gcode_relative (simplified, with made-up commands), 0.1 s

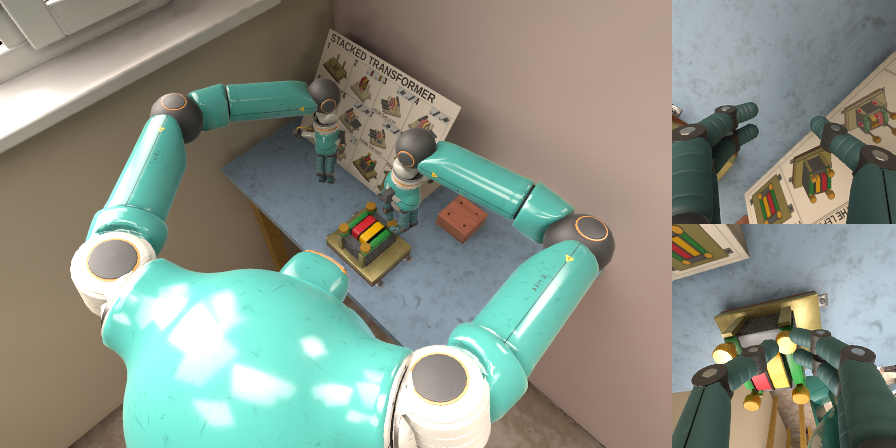R 417 -69 115, -4 11 -99, -59 -80 -6, 11, tips 0 -14 145, 12 13 146, -12 16 146. L 541 135 75, -1 0 -100, 98 18 -1, 49, tips 0 34 146, 12 -32 147, -12 -32 147. Base. Camera -96 -183 916, 48 24 -84, 37 -93 -6

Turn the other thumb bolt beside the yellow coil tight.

T1 G91 G1 X0.3 Y-0.6 Z0.0 A-1.1 B1.4 C-12.8 S0.0
